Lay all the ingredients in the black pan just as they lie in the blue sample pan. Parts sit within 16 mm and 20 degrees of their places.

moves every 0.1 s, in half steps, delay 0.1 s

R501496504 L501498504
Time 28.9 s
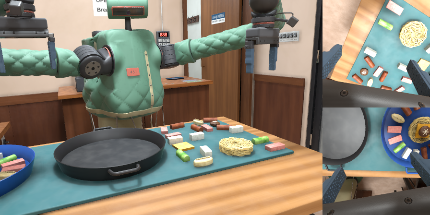C512 R414507418500600500419500441110e309497473 L580517453500600500419500441110e628478570

B499497500
B497490500
B495480500
B493470500
B491462500
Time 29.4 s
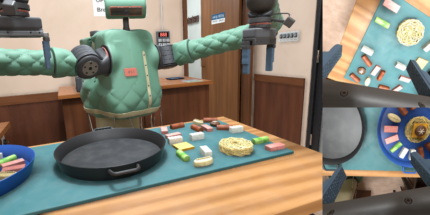C512 R409506417500600500419500441110e305497471 L576518452500600500419500441110e624478568

B489455500
L499496502 B488452499
B488450499
B489453499
B489456500
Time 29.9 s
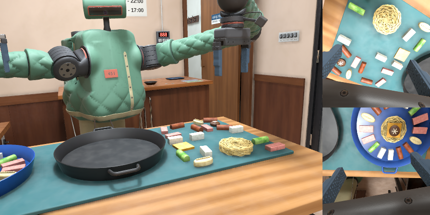C512 R385507407500600500419500442110e283497463 L552517442500600500419500442110e602478559

B491464500
B493470499
B495481499
B498492500
hold
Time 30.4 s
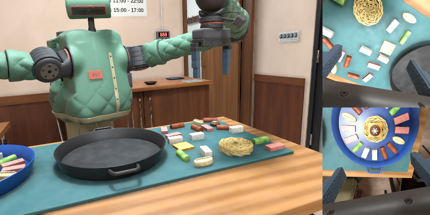C512 R371507401500600500419500442110e267496456 L537517436500600500419501442110e586478553

hold
hold
hold
hold
hold
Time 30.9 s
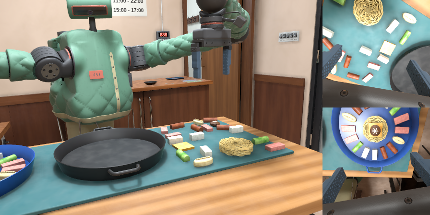C512 R371507401500600500419500442110e266497456 L537517436500600500419500442110e586478552

R501496504
hold
hold
hold
L498504501500502500460
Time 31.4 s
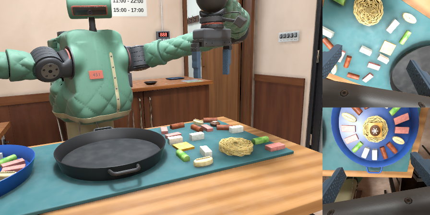C512 R371507401500600500419500442110e266497456 L538517436500600500419500442110e586478553

L496518495498506501460
L492548486498514501460
L490574478500522500460
L488594470500526500460e487552460
L485606467500530500464e484556457
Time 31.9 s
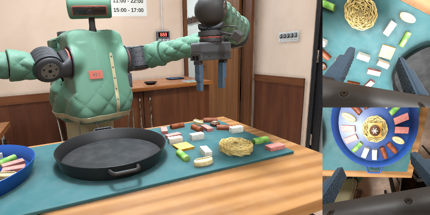C512 R371507401500600500419500442110e266497456 L536529432500600500412500452064e585483550

L485604467500530500500e482558457
L485606467500530500500e480562456
L485594469498528501500e478556456
L486580473498524501500e476544459
L489558482498518501500e481534468
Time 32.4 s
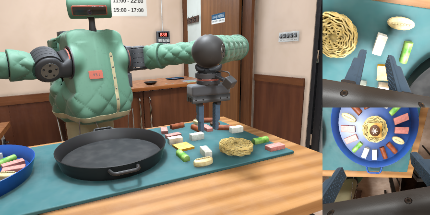C512 R371507401500600500419500442110e266497456 L532556423500600500403500476034e582497541

L495534491498510499500e485524477
Re505488496 L502512499e493516483
hold
hold
hold
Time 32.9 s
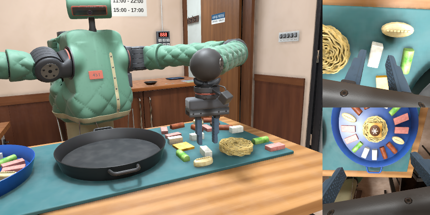C512 R371506401500600500419500442110e266496456 L531563420500600499402500482034e580501538

L499498502
hold
L499494504
hold
hold
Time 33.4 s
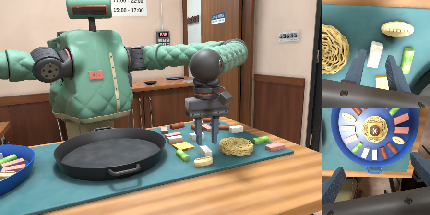C512 R371507401500600500419500442110e266497456 L531563421500600500402500482034e580501538

hold
L499518504500500500497
L499538504502502499500
L501540504502502499497
L501526502
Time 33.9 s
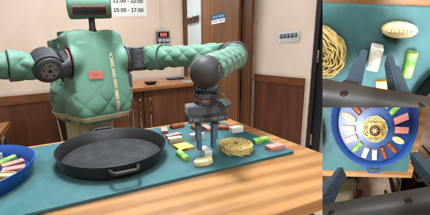C512 R371507401500600500419500442110e266497456 L531569421500600501401500483029e580503538

L499514502498500501497
L499506502
L501498504500500500497
L501498504
L501498502500500500497
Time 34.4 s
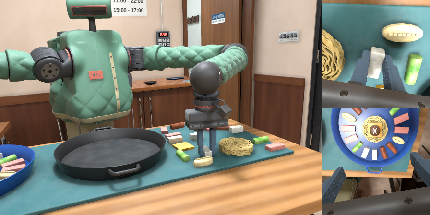C512 R371507401500600500419500442110e266497456 L531572421500600500401500483023e580506538

hold
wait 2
L499472502
L499446502e493480491
L496432501e491470488
L490436501500498500500e487470483
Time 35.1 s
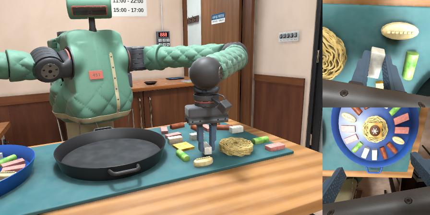C512 R371507401500600500419500442110e266497456 L531567421500600500401500483021e580503538

L467448493500496500500
L444460484500494500500
L419480477500492500500
L405490472500492500500e450498437
L394496469500490500500e442500431
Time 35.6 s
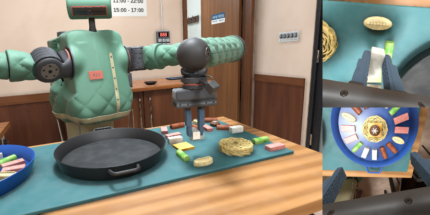C512 R371507401500600500419500442110e266497456 L520556417500600500402500479021e575498532

L396496470498490501500e440506432
L396498470498490501500e435510431
L399498472500490500500e431508432
L396500470500490500500e425508429
L396504470500492500500e424508436
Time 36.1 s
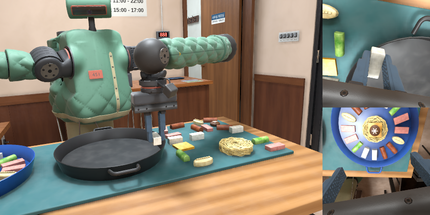C512 R371507401500600500419500442110e266496456 L493556409500600500404500470021e561497516

L410510475498492501500e433512446
L428514480499494502500e441520452
L460518490499496502500e463522471
L479518498
L496510501
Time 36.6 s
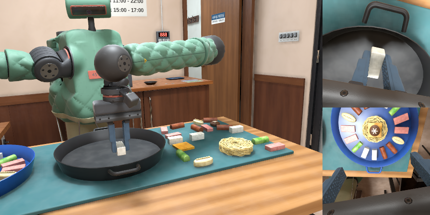C512 R371507401500600500419500442110e267496456 L472559402500600500406500465021e548498505

hold
hold
hold
L499520502
L499540502
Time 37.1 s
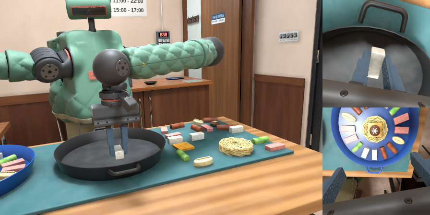C512 R371507401500600500419500442110e267497456 L471561402499600500407499464021e547499504

L501544504
L501532504499498498500
L501516504
L499506502500500500506
hold
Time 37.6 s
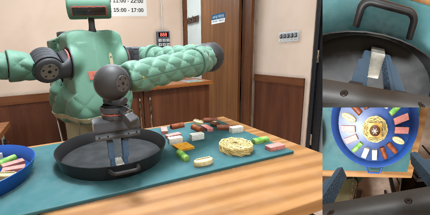C512 R371507401500600500419500442110e267497456 L471570402500600500407500464021e547504504

hold
L501498504
hold
hold
hold
hold
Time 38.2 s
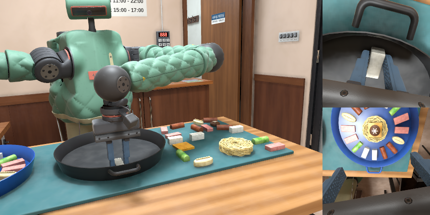C512 R371507401500600500419500442110e267496456 L471570402500600500407500464027e547505504

hold
L501496502
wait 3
L501474504
L501450504e490474494
L502436506e493470496
L506440513e498474501
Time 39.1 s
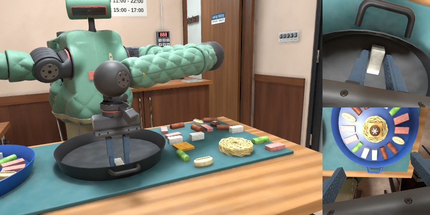C512 R371507401500600500419500442110e267497456 L471566402500600500407500464027e547502504

L522454533e519482516
L540466555500498500500
L555476578
L563490593500498500500
L567496602500496500500e573504569
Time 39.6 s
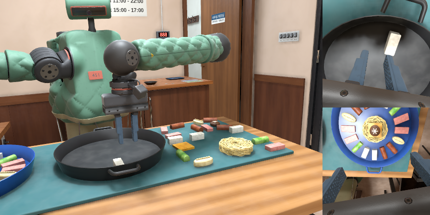C512 R371507401500600500419500442110e267496456 L478556412500600500407500463027e557496512

L565498600e570500574
L567498600502498499500e567500577
L566498598502498499500
L566496598
L567498600502496501500
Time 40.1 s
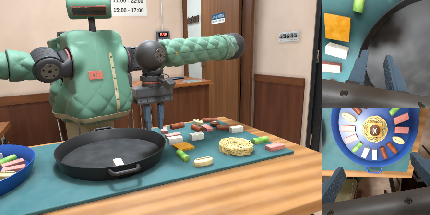C512 R371507401500600500419500442110e266497456 L495555438500600499408500461027e577495534

L569498601e554504591
L569498601e551502596
L567498600500498500500e545502597
L567500602500496500500
L566502598
